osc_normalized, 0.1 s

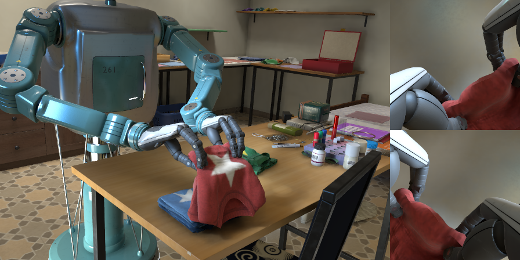R 731 -150 153, 75 27 -61, 60 12 79, 1, tips 13 40 123, 17 57 125, 4 55 124. L 734 -52 154, 76 -22 -61, -61 8 -79, 2, tips 14 -39 123, 16 -58 125, 3 -56 124. Base. Camera 1267 -648 440, -71 64 -28, 66 75 4

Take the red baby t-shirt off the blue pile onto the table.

[-0.033, 0.001, -0.016, 0.000, 0.000, 0.000, 1.00, 0.000, 0.000, 0.000, 0.000, 0.000, 0.000, 0.000, 0.000, 0.000, -0.036, -0.002, -0.018, 0.000, 0.000, 0.000, 1.00, 0.000, 0.000, 0.000, 0.000, 0.000, 0.000, 0.000, 0.000, 0.000, 0.000, 0.000, 0.000]
